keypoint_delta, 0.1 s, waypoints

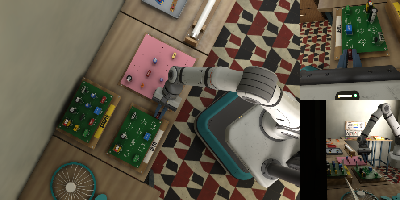R 32 1379 61, -34 67 -66, -89 -1 46, 12. Camera 1430, 0 100 9, 100 0 0

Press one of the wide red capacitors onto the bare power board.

R479505464489500504510500494
